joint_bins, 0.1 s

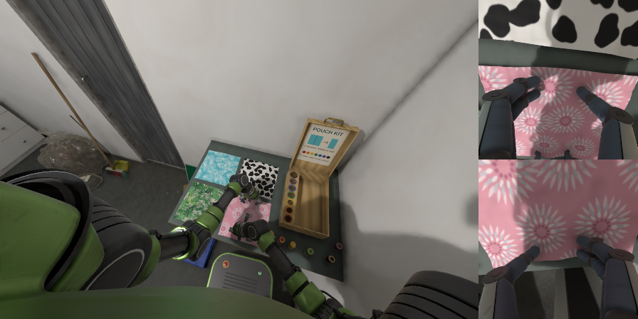R joints -45 -14 93 32 -51 126, 279 42 21, 0 0 -100, -9 -100 0, 56, tips 0 -37 145, 12 36 147, -12 36 147. L joints -17 8 70 41 -73 91, 472 29 21, 0 0 -100, -9 -100 0, 56, tips 0 37 146, 12 -35 146, -12 -35 146. Torso joints 779. Base. Camera 103 16 974, 56 12 -82, 22 -98 0

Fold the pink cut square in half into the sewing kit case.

128 128 127 128 129 127 113 128 128 128 128 128 128 128 128 128 128 128 127 128 129 127 113 128 128 128 128 128 128 128 128 128 128 128 128 128
